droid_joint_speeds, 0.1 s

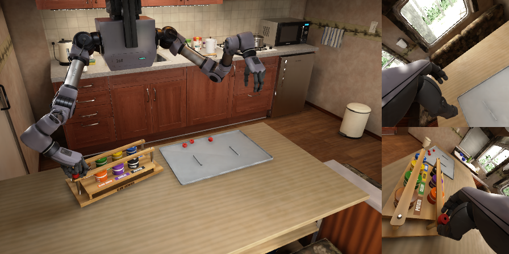R joints 34 26 72 60 -101 -77, 549 -377 964, 1 0 -100, 22 98 0, 29, tips 15 24 124, 22 69 125, 5 68 125, -11 40 66, -27 38 60. L joints 35 44 109 45 -101 14, 539 459 1214, 0 1 -100, -100 -1 0, 66, tips 15 -6 125, 24 -88 125, 5 -87 126, -11 -40 66, -27 -38 59. Torso joints 789. Base. Camera 1556 -330 1673, -80 37 -48, 42 91 1

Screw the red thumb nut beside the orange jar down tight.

[0.15, -0.08, -0.25, -0.11, -0.15, -0.34, 0.83, 0.000, 0.019, 0.000, 0.009, 0.029, 0.000, 0.000, 0.029, 0.000, 0.000, 0.000, 0.000, 0.000, 0.000, 0.000, 0.00, 0.00, 0.00, 0.00, 0.00, 0.00, 0.31, 0.000, 0.000, 0.000, 0.000, 0.000, 0.000, 0.000, 0.000, 0.000, 0.000, 0.000, 0.000, 0.000, 0.000, 0.000, 0.000, 0.000, 0.000, 0.00]
